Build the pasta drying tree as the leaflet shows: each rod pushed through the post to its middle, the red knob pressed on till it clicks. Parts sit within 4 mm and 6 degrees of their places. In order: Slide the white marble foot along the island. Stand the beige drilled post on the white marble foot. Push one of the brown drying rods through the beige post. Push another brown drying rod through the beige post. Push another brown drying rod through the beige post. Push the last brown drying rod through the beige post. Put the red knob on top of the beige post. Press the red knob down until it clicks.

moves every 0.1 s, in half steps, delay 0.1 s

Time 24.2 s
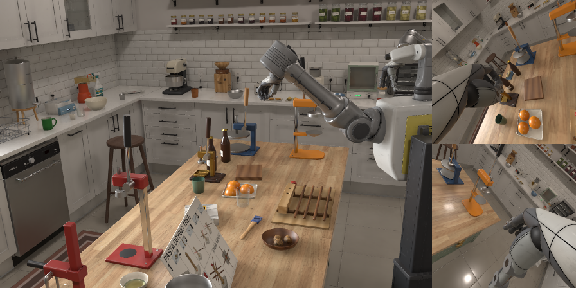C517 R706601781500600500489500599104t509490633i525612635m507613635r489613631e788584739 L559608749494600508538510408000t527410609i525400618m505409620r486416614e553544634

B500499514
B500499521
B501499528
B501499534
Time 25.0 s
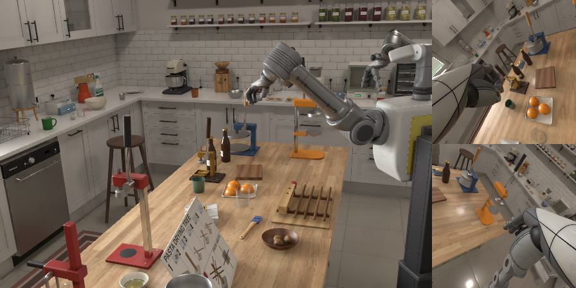C517 R681601783500600500472500596104t509490633i525612635m507613635r489613631e766584757 L541608726493600507553509416000t527410609i525400618m505409620r486416614e555544609

B501498562
B501497568
B501497572
B501497575
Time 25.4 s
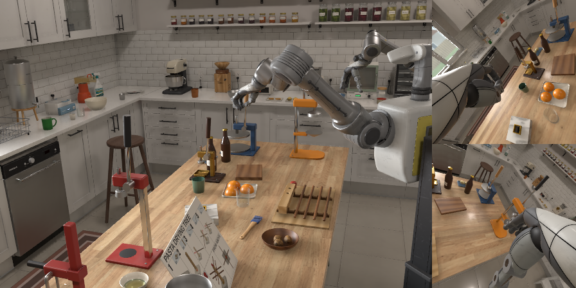C517 R653601780500600500455500589104t509490633i525612635m507613635r489613631e741584770 L527608698492600505568510427000t527410609i525400618m505409620r486416614e562544585

B501497578
R503498496 B501497582
B501497585
B501497587
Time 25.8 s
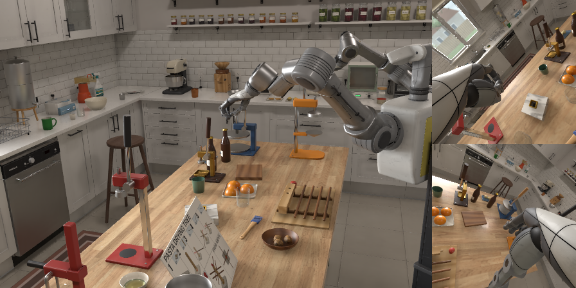C517 R625601771500600500438500578104t509490633i525612635m507613635r489613631e717584778 L517608666491600504581510442000t527410609i525400618m505409620r486416614e572544565

B502496588
B502496589
L504498499500500500500 B501496589
B501497590
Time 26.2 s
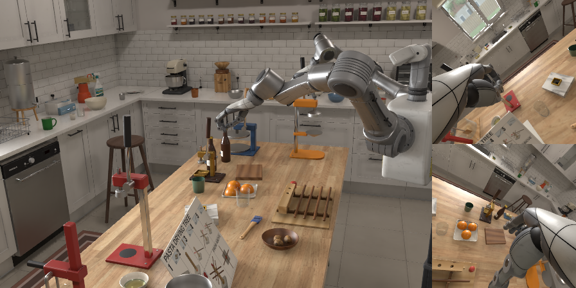C517 R592601752500600500420500560104t509490633i525612635m507613635r489613631e679584781 L514608623490600501593510464000t527410609i525400618m505409620r486416614e593544539

B501497589
L506496499 B501497588
B501496585
B502496583
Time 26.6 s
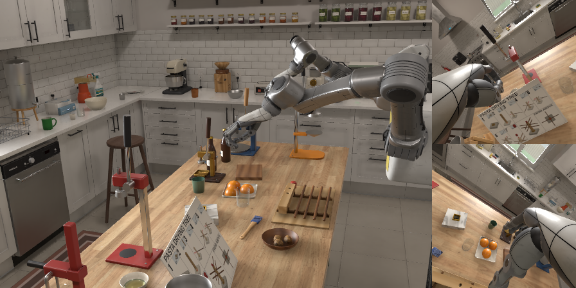C517 R562601720500600500406500535104t509490633i525612635m507613635r489613631e633584772 L524608574490600499599509492000t527410609i525400618m505409620r486416614e628544515

B502497581
B501497578
B501497575
B501497570
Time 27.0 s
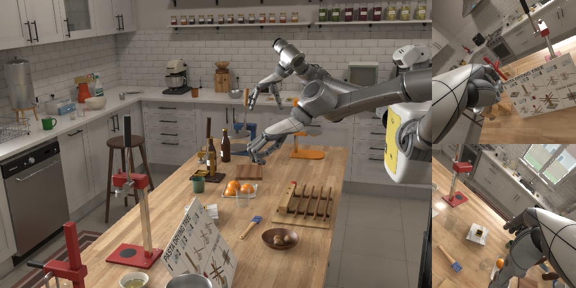C517 R547601694500600500401500515104t509490633i525612635m507613635r489613631e609584761 L539608543491600497599509512000t527410609i525400618m505409620r486416614e649544507

B501498565
B501498561
B501498556
B500498550
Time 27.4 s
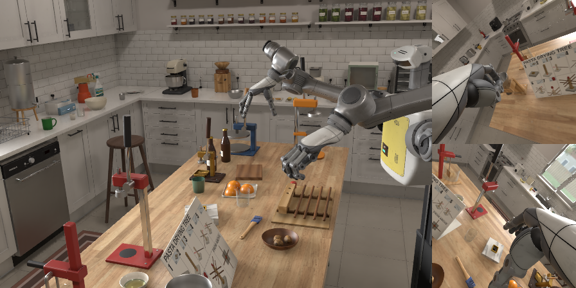C517 R538601666500600500400500496104t509490633i525612635m507613635r489613631e586584744 L560608517492600495595509531000t527410609i525400618m505409620r486416614e674544503

B500498544
B501498538
B501499532
B500499526
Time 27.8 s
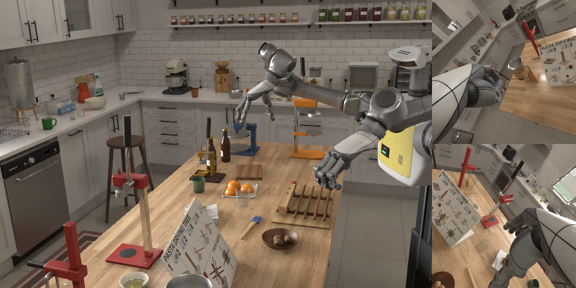C517 R535601645500600500402500482104t509490633i525612635m507613635r489613631e570584728 L578608500492600494589510544000t527410609i525400618m505409620r486416614e694544503

B500499519
B500500512
hold
hold
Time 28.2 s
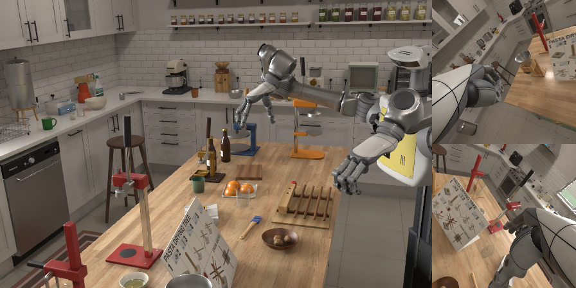C517 R534601637500600500403500477104t509490633i525612635m507613635r489613631e567584723 L584608495493600493587509549000t527410609i525400618m505409620r486416614e699544503

hold
hold
Rr500499500
Rr499481501
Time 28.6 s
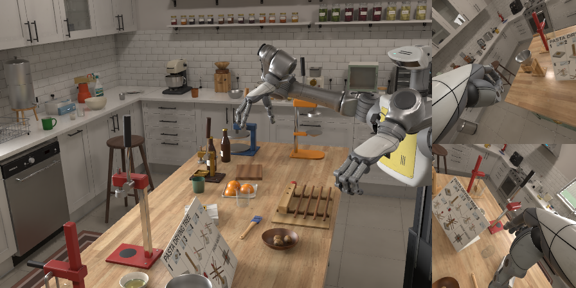C517 R534601637500600500403500477104t509490633i525612635m507613635r489613631e567584724 L584608495493600493587509548000t527410609i525400618m505409620r486416614e699544503

Rr499449488
Ri501500500r500435456
Rr501455447
Rr502484460
